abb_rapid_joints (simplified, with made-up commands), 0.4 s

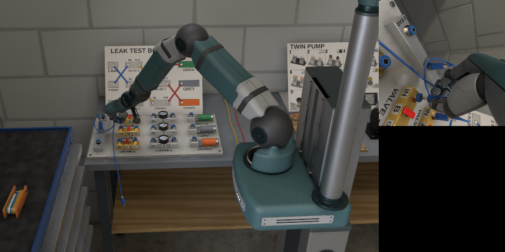R joints 48 54 87 -10 -47, 519 -530 890, -11 -54 -83, 98 -21 1, 5, tips 15 36 124, 24 54 125, 6 58 126. Torso joints 673. Base. Camera 347 1037 1797, -5 -85 -52, -100 6 0
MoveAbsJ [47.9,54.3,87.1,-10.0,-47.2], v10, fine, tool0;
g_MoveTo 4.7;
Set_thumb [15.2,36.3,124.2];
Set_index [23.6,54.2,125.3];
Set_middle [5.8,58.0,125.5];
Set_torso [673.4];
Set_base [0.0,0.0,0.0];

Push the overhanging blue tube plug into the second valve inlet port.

MoveAbsJ [48.1,55.3,86.2,-9.7,-45.2], v20, fine, tool0;
g_MoveTo 0.0;
Set_thumb [16.1,49.2,120.1];
Set_index [22.5,49.1,123.6];
Set_middle [5.5,51.5,122.8];
Set_base [0.1,0.0,0.0];
